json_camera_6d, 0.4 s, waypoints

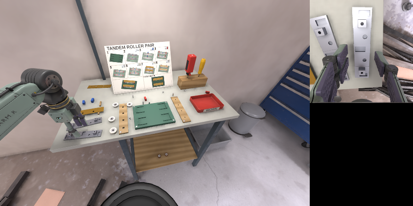R -337 113 515, 0 74 68, 11 67 -73, 48. Base. Head -18 43. Camera 486, 0 -74 -68
{"arm": {"position": [-0.337, 0.113, 0.515], "rotation": [0.993, -0.075, 0.087, 0.115, 0.674, -0.730], "gripper": 0.048}, "base": [0.000, 0.000, 0.000], "head": [-0.313, 0.742]}

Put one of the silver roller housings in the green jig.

{"arm": {"position": [-0.338, 0.139, 0.536], "rotation": [0.993, -0.076, 0.089, 0.117, 0.674, -0.729], "gripper": 0.048}, "base": [0.000, 0.000, 0.000], "head": [-0.313, 0.742]}
